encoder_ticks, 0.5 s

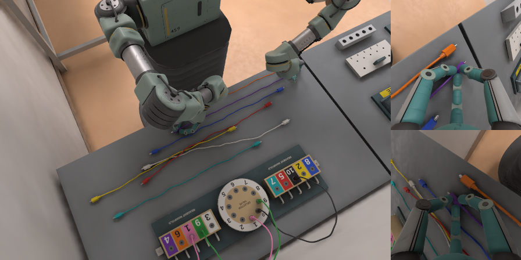R joints 100 4 -131 119 125 -103 52, 343 -165 837, 0 -61 -79, 0 79 -61, 13, tips 0 -16 147, 13 6 146, -12 6 146. L joints 94 47 -129 130 108 -123 40, 349 381 834, 1 62 -78, 1 78 62, 7, tips 0 17 147, 9 -2 143, -8 -1 143. Torso joints 342. Base. Camera 716 -299 1868, -30 17 -94, 48 88 0
3181,2099,554,3403,3468,876,2634,13,0,-16,147,13,6,146,-12,6,146,3118,2586,576,3523,3272,647,2501,7,0,17,147,9,-2,143,-8,-1,143,342,0,0,2048

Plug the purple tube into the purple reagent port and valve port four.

3175,2100,553,3402,3462,879,2636,0,0,-14,146,-4,-1,137,3,-1,137,3117,2588,577,3524,3270,648,2500,0,0,13,146,-3,2,136,5,2,135,342,0,0,2048
